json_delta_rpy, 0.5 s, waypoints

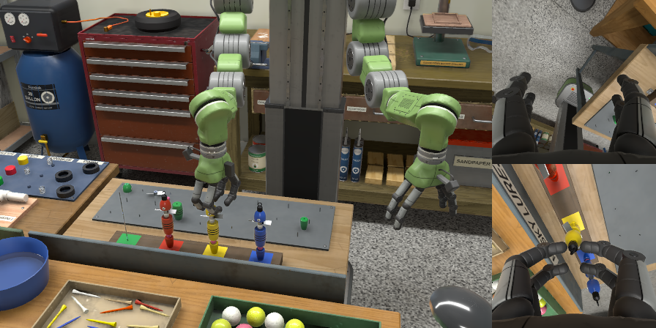R 620 -108 169, 0 0 -100, -94 34 0, 17, tips 18 -16 131, 18 16 131, -18 16 130, -18 -16 131. L 538 366 162, 0 0 -100, 53 -85 -1, 126, tips 18 74 147, 18 -74 147, -18 -74 147, -18 74 147. Base. Camera 1589 222 871, -84 -22 -50, -24 97 -2

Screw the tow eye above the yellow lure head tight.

{"right": {"position": {"x": -19.3, "y": -3.9, "z": -0.5}, "rotation": {"roll": 0.0, "pitch": 0.1, "yaw": 62.6}, "thumb": {"thumb_x": 0.0, "thumb_y": 0.1, "thumb_z": 0.0}, "index": {"index_x": 0.0, "index_y": -0.1, "index_z": 0.1}, "middle": {"middle_x": 0.0, "middle_y": 0.3, "middle_z": 0.1}, "ring": {"ring_x": 0.0, "ring_y": -0.3, "ring_z": 0.1}}, "left": {"position": {"x": 0.0, "y": 0.1, "z": 0.1}}, "base": {"forward": 0.0, "left": -0.1, "turn_left": 0.0}}
